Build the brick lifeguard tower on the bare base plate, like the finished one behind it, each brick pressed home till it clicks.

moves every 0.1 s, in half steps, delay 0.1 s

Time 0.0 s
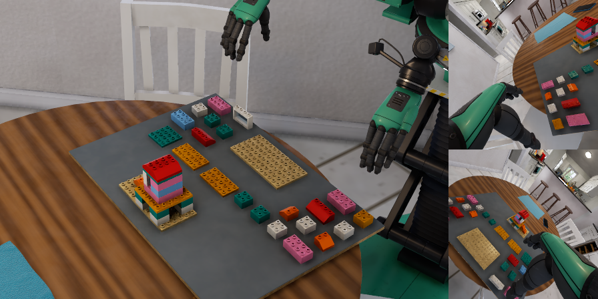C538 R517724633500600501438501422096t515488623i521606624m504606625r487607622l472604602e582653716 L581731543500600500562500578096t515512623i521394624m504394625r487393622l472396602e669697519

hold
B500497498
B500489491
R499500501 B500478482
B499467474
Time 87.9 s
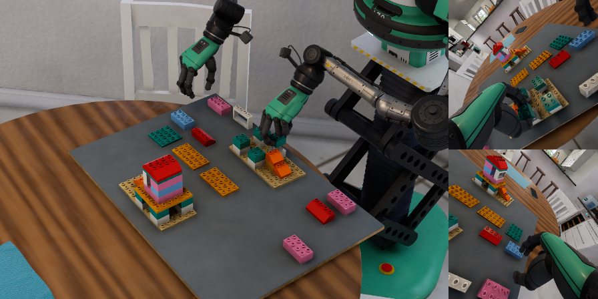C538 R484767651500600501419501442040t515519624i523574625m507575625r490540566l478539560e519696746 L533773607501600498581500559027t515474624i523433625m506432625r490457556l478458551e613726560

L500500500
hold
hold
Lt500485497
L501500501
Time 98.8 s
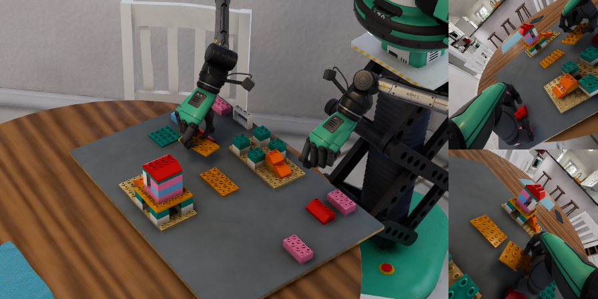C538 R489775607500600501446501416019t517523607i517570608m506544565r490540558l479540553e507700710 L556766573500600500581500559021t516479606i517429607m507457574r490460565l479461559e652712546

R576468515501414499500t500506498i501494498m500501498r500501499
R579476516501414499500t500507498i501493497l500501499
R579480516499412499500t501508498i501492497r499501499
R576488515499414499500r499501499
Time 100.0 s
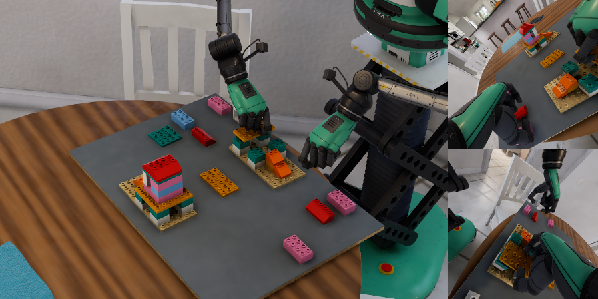C538 R520773614500600501559501419020t517523607i517570608m506545563r489543556l478542551e507702711 L556766573500600500581500559023t516480606i517427607m506457574r490460566l479461560e652712546

R499508499
R497516497
R500516497
R500508497
R501504499
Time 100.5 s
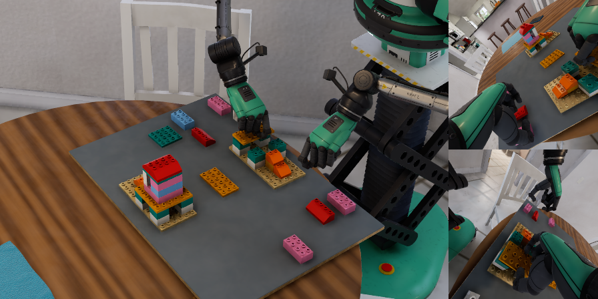C538 R519775613500600501559501419020t517523607i517570608m506545563r489543556l478542551e507703710 L556766573500600500581500559023t516480606i517427607m506457574r490460566l479461560e652712546

R501500499499500501500t500508497
R503500500t500507498i501493498
R501500501
R500500503
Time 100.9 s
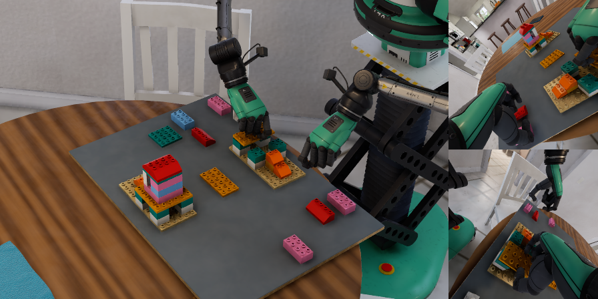C538 R519776613500600501559501419020t517523607i517570608m506545563r489543556l478542551e507703710 L556766573500600500581500559023t516480606i517427607m506457574r490460566l479461560e652712546

R499500504
R497502503
R497502500
R497502497i501492497
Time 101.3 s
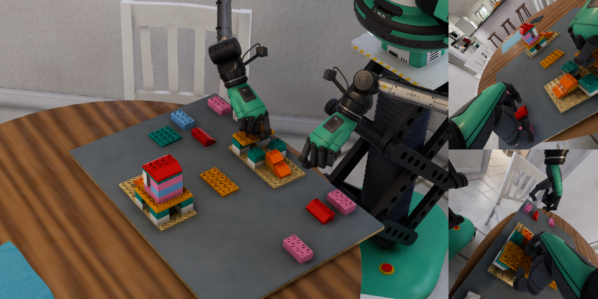C538 R519776613500600501559501419020t517523607i517570608m506545563r489543556l478542551e507703710 L556766573500600500581501559023t516480606i517427607m506457574r490460566l479461560e652712546

Rt500508497
R499504499t500509497i501491496
R500506500
R500506500
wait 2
R500502500t500504499i501495499
R500500500t500500501i500499500
R500498500t500499500i500501500
Rt500498500i500502500
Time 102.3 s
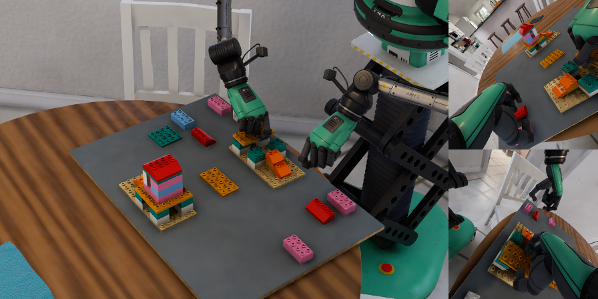C538 R519776613500600501559501419020t517522607i517570608m506545563r489543556l478542551e507703710 L556766573500600500581500559023t516480606i517427607m506457574r490460566l479461560e652712546

R500496500t500497500i500503500
R500492500t500499500i500502500m500499502r500499502l500499501
R500486500t499494501i499506500m500499506r500498504l500498503
R500480500t498489508i498511508r501497505l501498506
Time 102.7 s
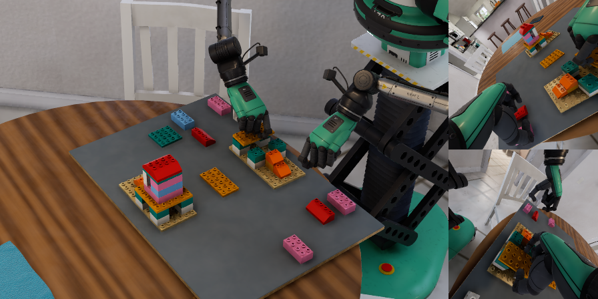C538 R519774613500600501559501419025t517519607i517574608m506544565r490542558l478541552e507703711 L556766573500600500581500559023t516480606i517427607m506457574r490460566l479461560e652712546

R500476500t498487514i498515517m500500506r500499506l501499503
R500474500t499487515m500500506l500500502
R500472497499500499500t503492509i501505507r500500504l500500502
R500470489496500499500t502496503i501503502m500500503r500500502
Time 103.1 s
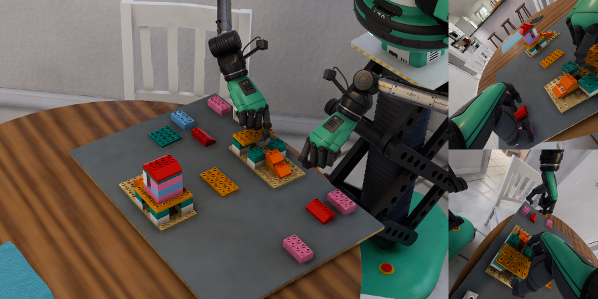C538 R519769613500600500559500419049t516503624i515590624m506544573r490540564l478540556e507701711 L556766573500600500581500559023t516480606i517427607m506457574r490460566l479461560e652712546

R498482466492502494500t501498501r500500502e499498482
R498496446487504490500l501500501
R497506445487504490500t498499500
R498510458490502493500l500500501
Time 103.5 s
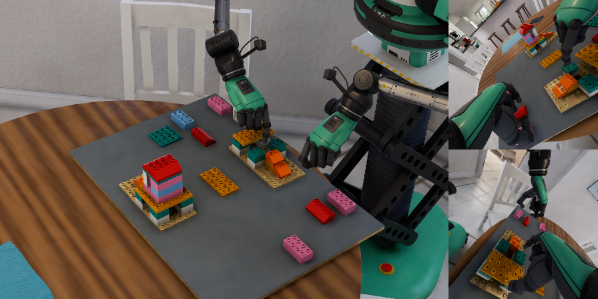C538 R519767605505600494557493418052t516501625i515592625m506544574r490540566l479540558e507702708 L556766573500600500581501559023t516480606i517427607m506457574r490460566l479461560e652712546

R498514477
R500522492l500499501 L501498501
R500538500
R501550501
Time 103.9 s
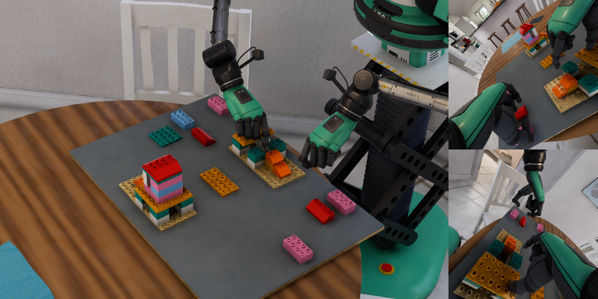C538 R519771600506599491557489418054t515499624i515592625m506544574r490540566l478539559e508706703 L556766573500600500581501559023t516480606i517427607m506457574r490460566l479461560e652712546

R501550504t500502500
R498544507t499504501
R498512507t500505501e500506511
R501480510e497492523
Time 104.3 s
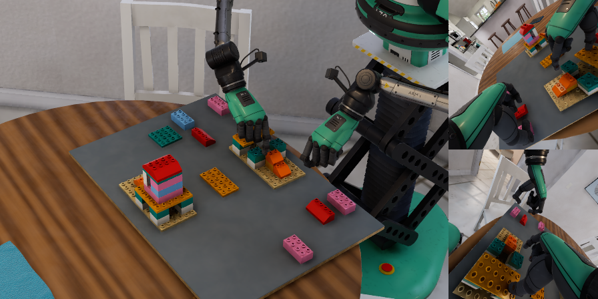C538 R519771601504600494557493418053t514500624i515592625m506544574r490540566l478539559e508705702 L557766573499600500581501559023t516480606i517427607m506457574r490460566l479461560e652712546

R524472522e498490538
R550476535e499490548
R569492545t500499500e501492550
R564502544e502494542
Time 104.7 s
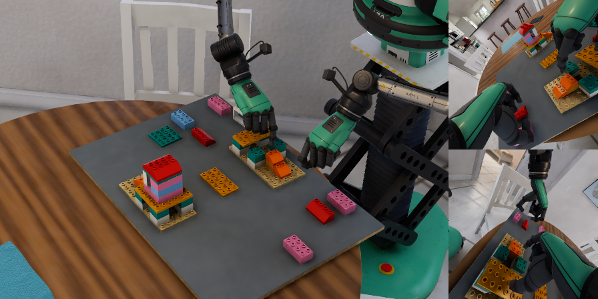C538 R527767606506599491557489418050t515503625i515592625m506544574r490540566l478539559e507703710 L556766573500600500581501559023t516480606i517427607m506457574r490460566l479461560e652712546

R539512526e502498526
R514522509e501506507
R501542501e503518494
R500552500e503524492
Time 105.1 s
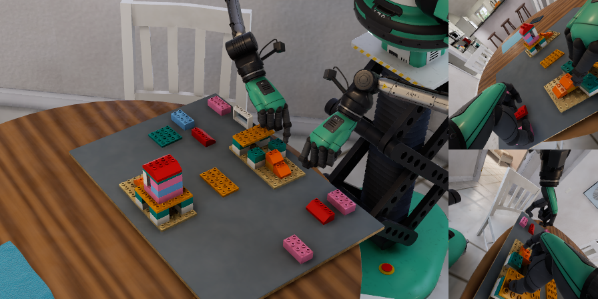C538 R532771609506599491556489418053t516500624i515592625m506544574r490540566l478539559e507703713 L556766573500600500581500559023t516480606i517427607m506457574r490460566l479461560e652712546

R501550504
hold
R494502497499500499500t500504501
R494500497496500496500
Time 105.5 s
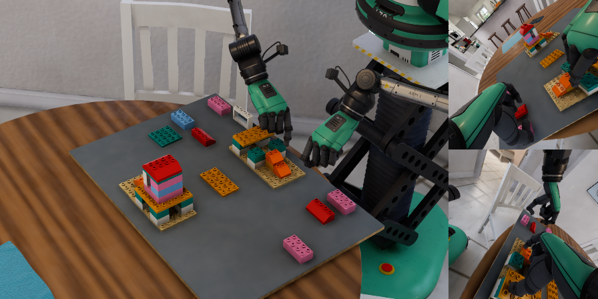C538 R532771610502600495556495418052t515501624i515592625m506544574r490540566l478539559e507702710 L557766573499600500581501559023t516480606i517427607m506457574r490460566l479461560e652712546

Rt500503501
hold
hold
R499504499t498502500
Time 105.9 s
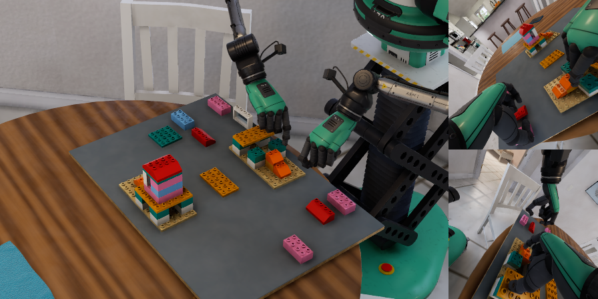C538 R532771609504600492556491418052t515501625i515592625m506544574r490540566l478539559e507703711 L556766573500600500581501559023t516480606i517427607m506457574r490460566l479461560e652712546

R496500499 L496502499
R496484501499502499500 L484504501
R493468510499508499500 L466508505
R474460536501532499500 L433516509
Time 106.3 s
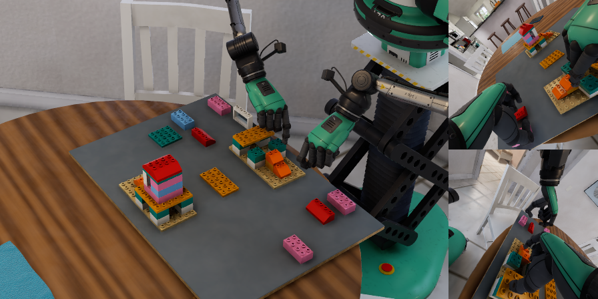C538 R531769609505600492555491417050t514502625i515592625m506544574r490540566l478539559e507703712 L554766573500600500581500559023t516480606i517427607m506457574r490460566l479461560e651712546

R455466566504556501500t501499500e513456588 L405524511
R442486587506574500500e524460608 L382528516
R439506595504582499500 L371532519
R437526596506586497500t500499500 L365536519
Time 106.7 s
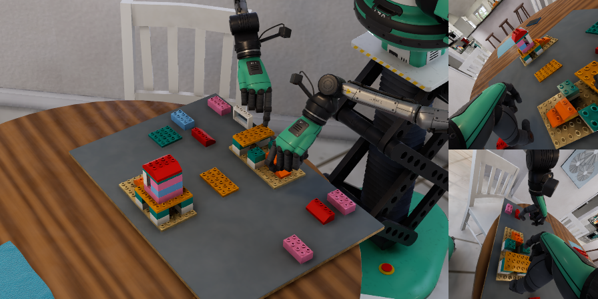C538 R520765625501600494510493401051t515502625i515592625m506544574r490540566l478539559e512695733 L531772576500600500581500559023t516480606i517427607m506457574r490460566l479461560e627720551

R436532595506586497500 L364532517e383516554
R433538595506586497500 L374530516e393506559
R433542595506584497500 L389526515e407502559
R439544589506580497500 L419520511
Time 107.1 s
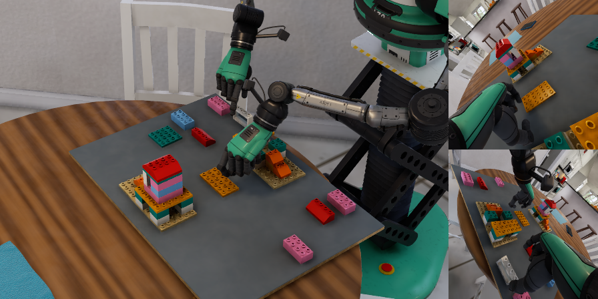C538 R507772645500600497452497412051t515501625i515592625m506544574r490540566l478539559e521697749 L505779579501600500581499559023t516480606i517427607m506457574r490460566l479461560e605722563

R445540578506572497500 L448512506
R458530557506552497500 L476506501
R474520536503534497500
R488510517501516499500 L500500500
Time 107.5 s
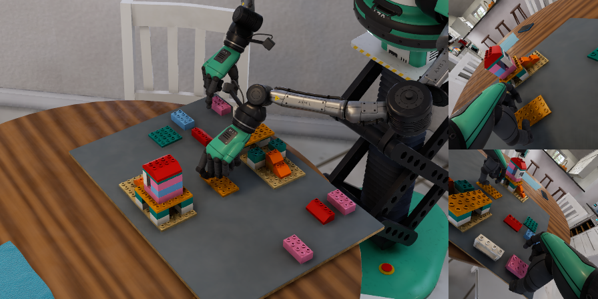C538 R498778658502600499422501437051t515501625i515592625m506544574r490540566l478539559e524698753 L498780580500600500581500559023t516480606i517427607m506457574r490460566l479461560e600723567

hold
hold
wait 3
Rt500498500i501502500m500500504
Rt500494500i503505501m499502520
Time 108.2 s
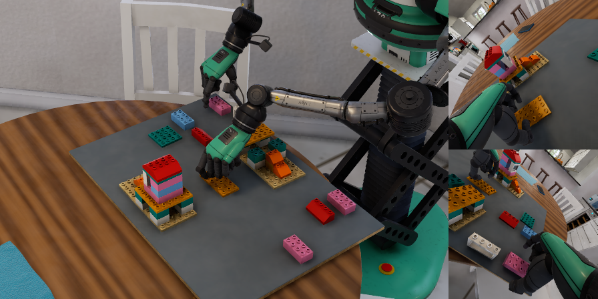C538 R498779658502600499421501439052t515501625i515592625m506544574r490540566l478539559e524698753 L498780580500600500581500559023t516480606i517427607m506457574r490460566l479461560e600723567

Rt500490500i506511500m498523542
Rt500490499i506510499m500555544
Rt500493498i505506498m501552527
Ri503503499m502534507
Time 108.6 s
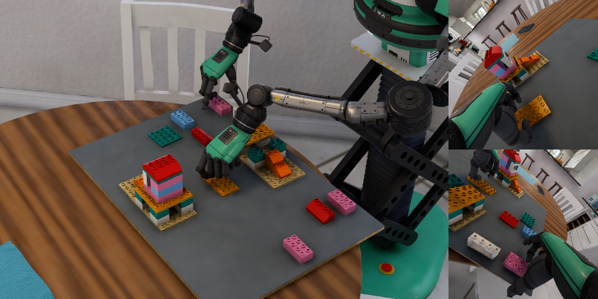C538 R498779658502600499421501439087t515490624i522604625m505580624r490540566l478539559e524698753 L498780580500600500581500559023t516480606i517427607m506457574r490460566l479461560e600723567

Rm501516500
Rm500509500
Rm500505500
hold
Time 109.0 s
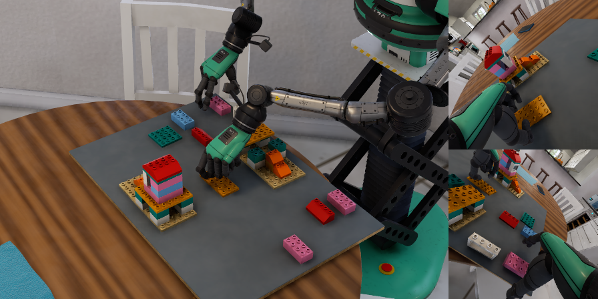C538 R498779658502600499421501439096t515489623i524603625m506605625r490540566l478539559e524698753 L498780580500600500581500559023t516480606i517427607m506457574r490460566l479461560e600723567

hold
Rt500506502i500499501m500499500 L500516503
Rt500513502i500493501m500493500 L500532503500502500500
Rt500516501i500489500m500488500 L501534501
